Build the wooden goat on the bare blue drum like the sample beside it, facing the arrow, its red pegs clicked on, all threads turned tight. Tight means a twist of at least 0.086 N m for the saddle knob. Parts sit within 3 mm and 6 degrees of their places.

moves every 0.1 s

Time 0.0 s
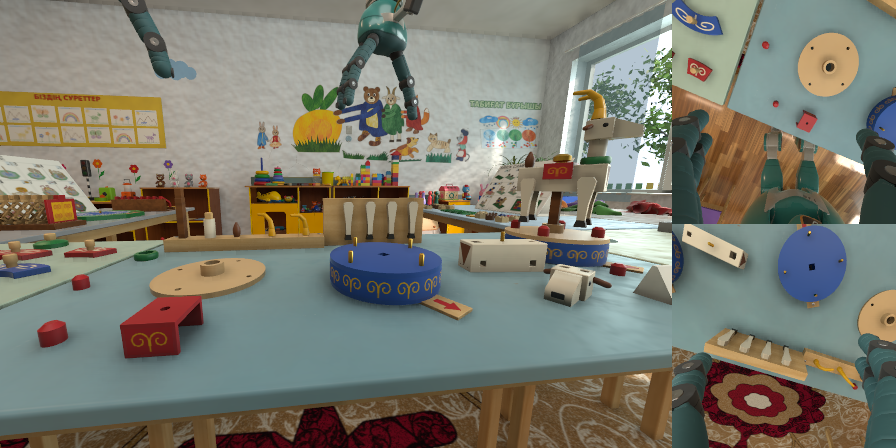C508 R519464357500600500413500452126t500425646i512574647m488574647e580430320 L437466308500600501588499548126t500575645i512426647m488426647e397424246 E471509

hold
R499508495500507500500
R498522487500519500500
R498534479500530500500
R497541474500537501500
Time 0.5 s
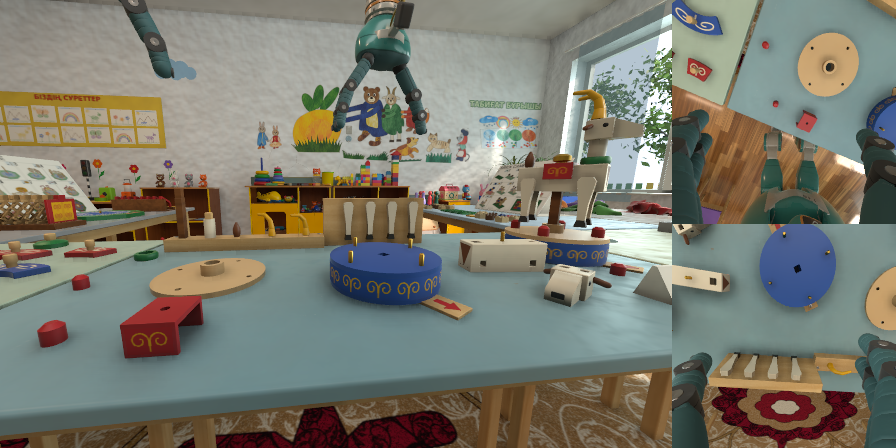C508 R518475350500600501401500483126t500425646i512574647m488574647e584433320 L437466308500600501588499548126t500575645i512426647m488426647e397424246 E471509

R498540475500535501500
R498532481500528500500
R498519488499518500500
hold
hold
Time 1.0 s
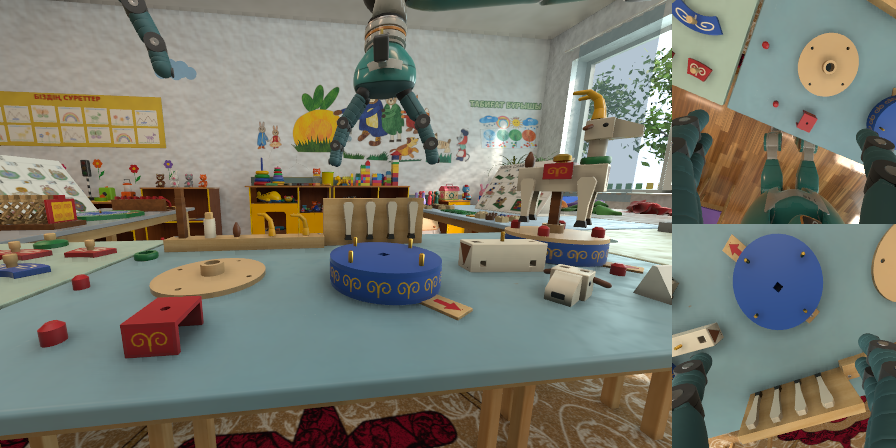C508 R517487343500600500402500519126t500425646i512574647m488574647e588436319 L437466308500600501588499548126t500575645i512426647m488426647e397424246 E471509

hold
hold
B500500499
B502499491
B506497477
R501501501 B509494462
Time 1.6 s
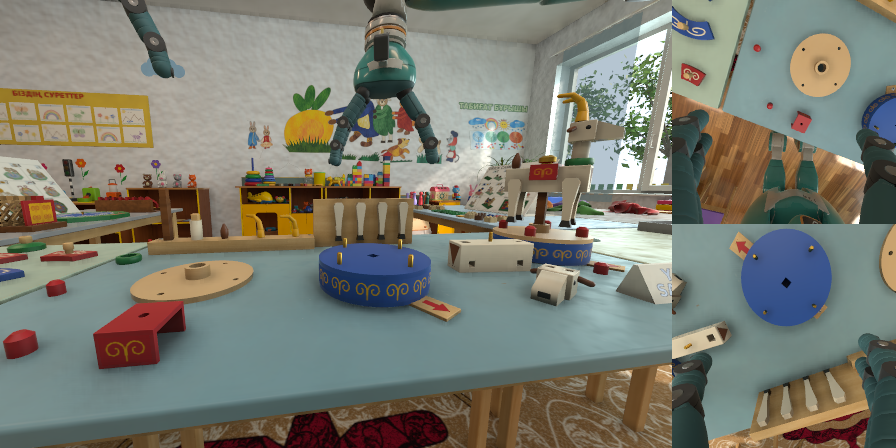C508 R517487344500600500402499520126t500425646i512574647m488574647e586436320 L437466310500600501588499547126t500575645i512426647m488426647e395424246 E471509

B512492450
B514491440
B516490433
B516489430
B516489432
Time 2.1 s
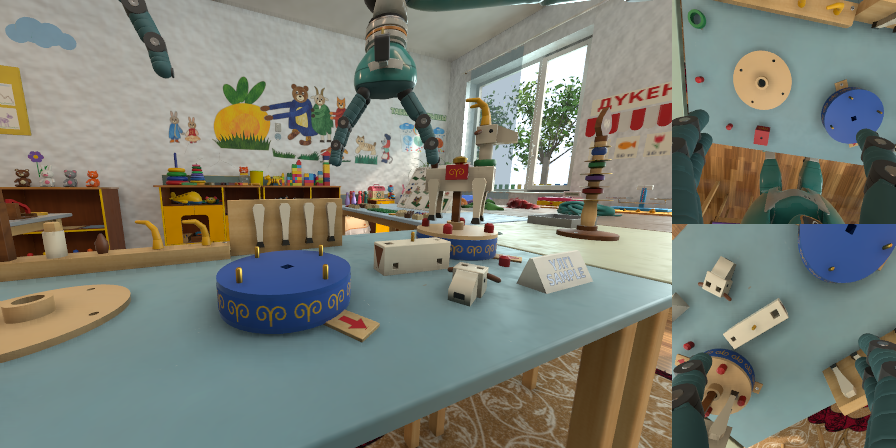C509 R521488346499600500402499521126t500425646i512574647m488574647e588437321 L440467313500600501589500546126t500575645i512426647m488426647e397424248 E471509

B515490436
B513491443
B511493454
B508495467
B504498482
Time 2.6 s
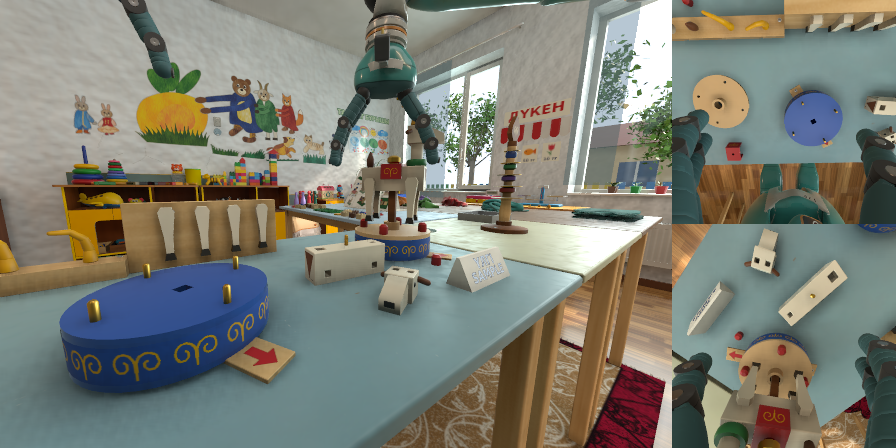C509 R519488345499600500402499520126t500425646i512574647m488574647e589438320 L439467311500600501588500547126t500575645i512426647m488426647e397425249 E471509

hold
hold
hold
hold
hold
